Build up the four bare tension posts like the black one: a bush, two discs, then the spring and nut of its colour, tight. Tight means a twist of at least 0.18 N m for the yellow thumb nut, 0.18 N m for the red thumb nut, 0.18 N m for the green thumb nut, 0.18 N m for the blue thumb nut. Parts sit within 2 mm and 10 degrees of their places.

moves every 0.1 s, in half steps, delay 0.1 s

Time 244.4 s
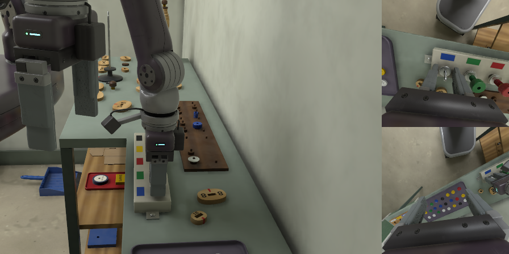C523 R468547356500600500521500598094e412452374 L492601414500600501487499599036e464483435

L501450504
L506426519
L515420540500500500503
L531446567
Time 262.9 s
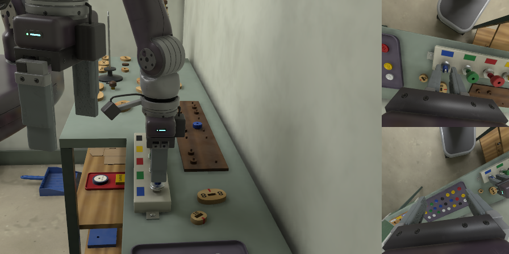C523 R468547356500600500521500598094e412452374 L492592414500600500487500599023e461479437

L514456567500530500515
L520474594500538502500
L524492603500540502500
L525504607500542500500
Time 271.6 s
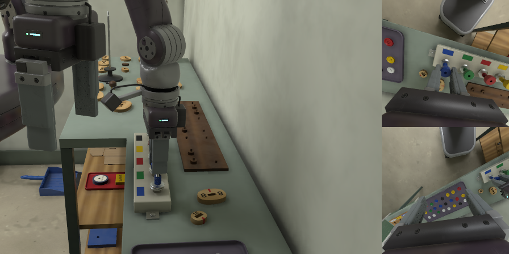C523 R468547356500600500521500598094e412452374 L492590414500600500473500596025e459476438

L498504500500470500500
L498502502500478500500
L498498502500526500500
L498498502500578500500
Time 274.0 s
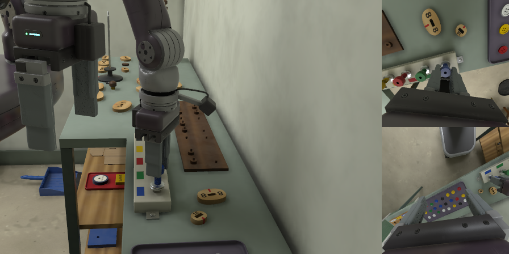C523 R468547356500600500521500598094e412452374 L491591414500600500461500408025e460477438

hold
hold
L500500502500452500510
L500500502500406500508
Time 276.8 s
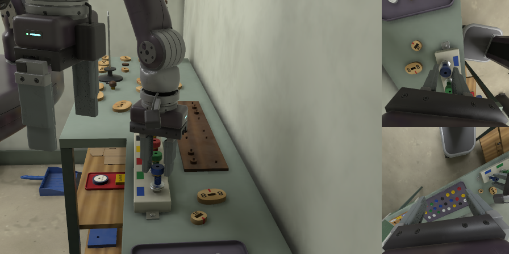C523 R468547356500600500521500598094e412452374 L492591414500600500401500513033e460477438

L498498500500386500500
L498498500500400500488
L498500500500476500500
L498500500500562500500
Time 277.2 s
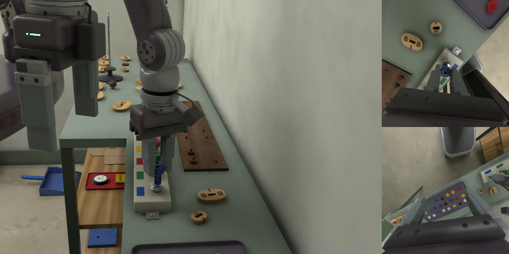C523 R468547356500600500521500598094e412452374 L491591414500600500415500447025e460477438

L498500502500606500500
L498500502500616500495
L498500502500618500500
L498500502500616500500
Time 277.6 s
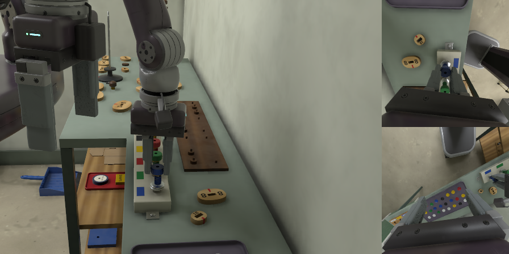C523 R468547356500600500521500598094e412452374 L491591414500600500401500514025e460477438

L498500502500614500500
L498500502500614500500
L498500502500616502500
L498500502500616502500
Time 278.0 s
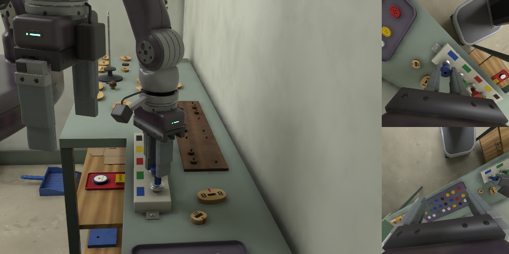C523 R468547356500600500521500598094e412452374 L492591414500600500453500588025e460477438

L498500502500614502500
L498500502500614500500
L498500502500616500500
L498500502500616500500
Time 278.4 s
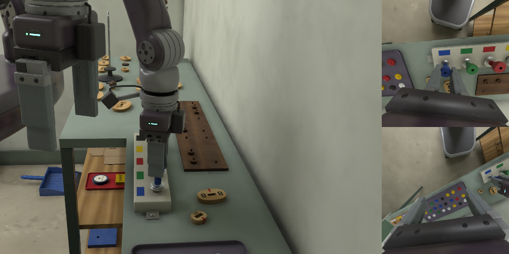C523 R468547356500600500521500598094e412452374 L492591414500600500523500597025e460477438

L498500502500616502500
L498500502500614502500
L498500502500616500500
L498500502498616500500
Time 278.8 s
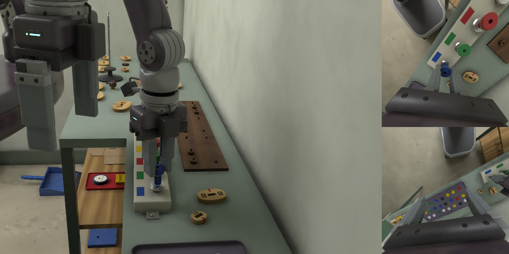C523 R468547356500600500521500598094e412452374 L491591414500600500592500539025e460477438

L498500502498616500500
L498500502500614500500
L498500502500616500500
L498500502500616500500
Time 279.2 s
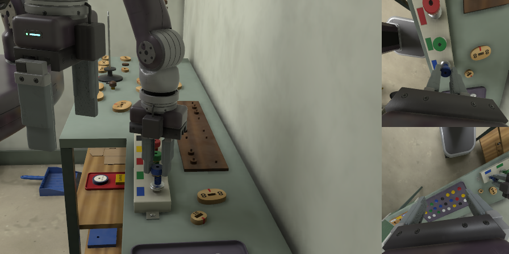C523 R468547356500600500521500598094e412452374 L491591414500600500595500468025e460477438

L498500502500616500500
L498500502500614500500
L498500502500616500500
L498500502500616500500
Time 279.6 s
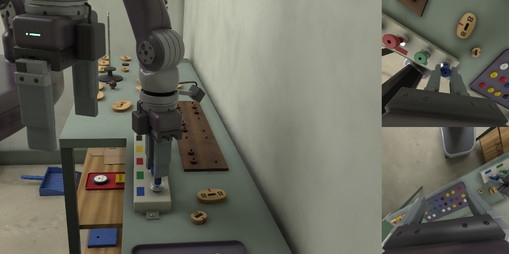C523 R468547356500600500521500598094e412452374 L491591414500600500530500405025e460477438

L500500502500616500500
L500500502500608500500
L500500502500570500500
hold
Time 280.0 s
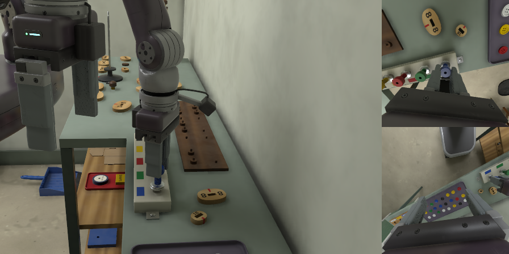C523 R468547356500600500521500598094e412452374 L491591414500600500460500408025e460477438

hold
hold
L500500502500454500510
L500500502500408500508
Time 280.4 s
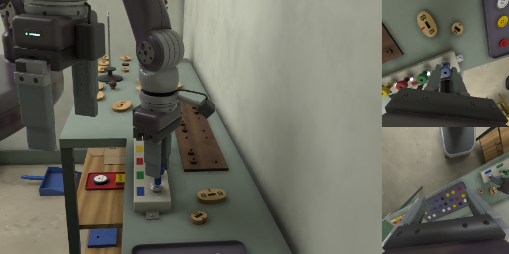C523 R468547356500600500521500598094e412452374 L491591414500600500469500405030e460477438

L498500502500386500500
L498498500500384500500
L498498500500384500500
L498498500500384500500
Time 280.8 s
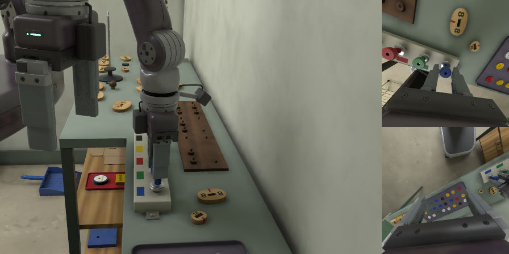C523 R468547356500600500521500598094e412452374 L492591414500600500549500413033e460477438

L498498502502384500500
L498498502502386500500
L498498500500386498500
L498498500500384498500
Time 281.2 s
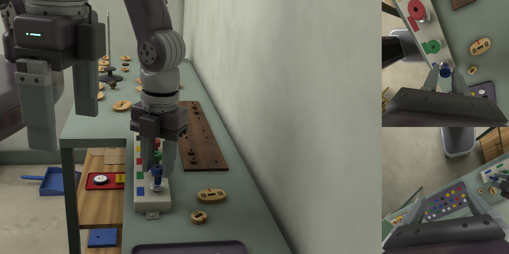C523 R468547356500600500521500598094e412452374 L492591414500600500595500468033e460477438

L498498500500384500500
L498498500500386500500
L498500502500384500500
L498500502500384500500
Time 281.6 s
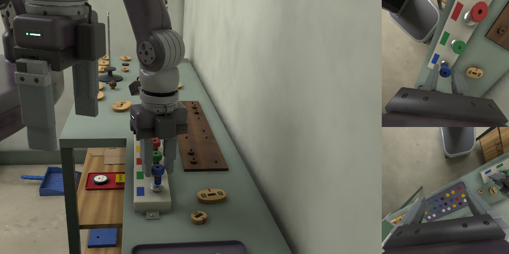C523 R468547356500600500521500598094e412452374 L492591414500600500582500557033e460477438

L498498502500384500500
L498498500500384500500
L498498500500384500500
L498498500502386500500
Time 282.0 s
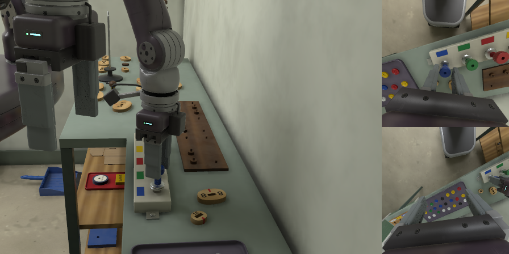C523 R468547356500600500521500598094e412452374 L491592414500600500511500599033e460477438

L498498500502386500500
L498498502500386498500
L498498502500384498500
L498498502500386500500
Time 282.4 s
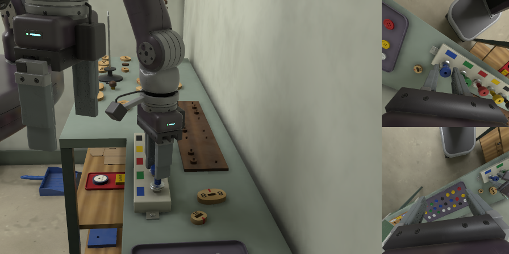C523 R468547356500600500521500598094e412452374 L491591414500600500435500576033e460477438

L498498500500384500500
L498498500500384498500
L498498500500386498500
L498500502500386500500
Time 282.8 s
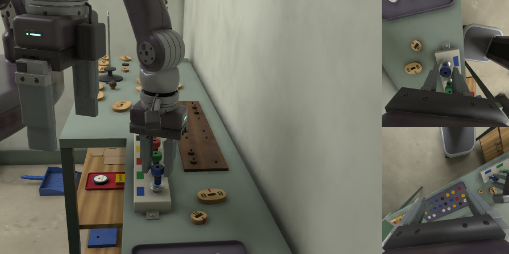C523 R468547356500600500521500598094e412452374 L491591414500600500400500502033e460477438

L498500502500386500500
L498498500500400500488
L498498500500476500500
L498498500500562500500
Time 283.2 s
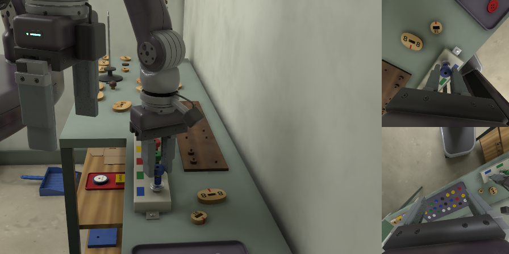C523 R468547356500600500521500598094e412452374 L491592414500600500417500444025e460477438

L500498502500606498500
L500498500500616500500
L498498500500618500495
L498498500498618500500
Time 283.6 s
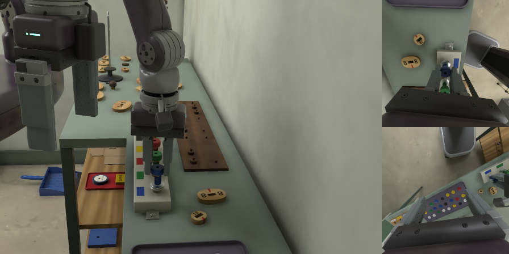C523 R468547356500600500521500598094e412452374 L491592414500600501403500524025e460477438

L498498500498614500500
L498498500500614500500
L498498502500616500500
L498498502500614500500
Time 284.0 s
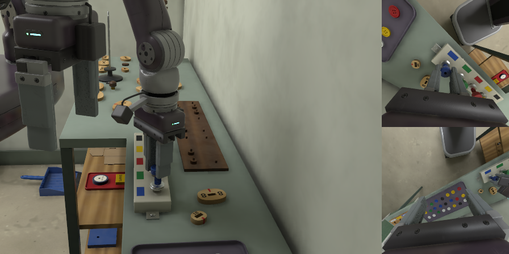C523 R468547356500600500521500598094e411452374 L492592414500600500452500588025e460477438

L498498502500616502500
L498498502500616502500
L498498502500616502500
L498498502500616500500
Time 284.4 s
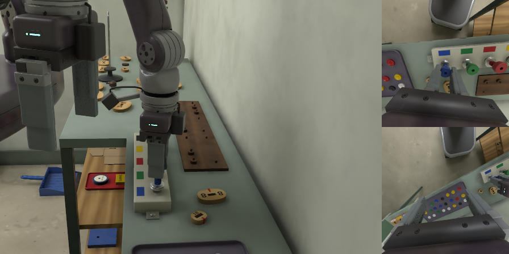C523 R468547356500600500521500598094e411452374 L492592414500600500533500594025e460477438

L498498502500616500500
L498498502500614500500
L498498502500616502500
L498498502500616502500
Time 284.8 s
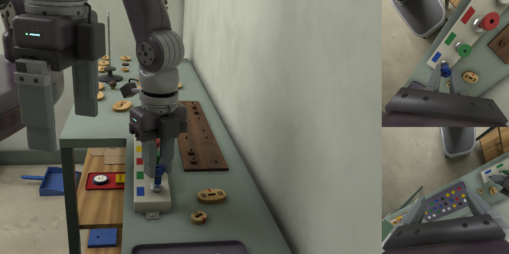C523 R468547356500600500521500598094e411452374 L491592414500600500592500538025e460477438

L498498502498614500500
L498498502498614500500
L498498502500616500500
L498498502500616500500
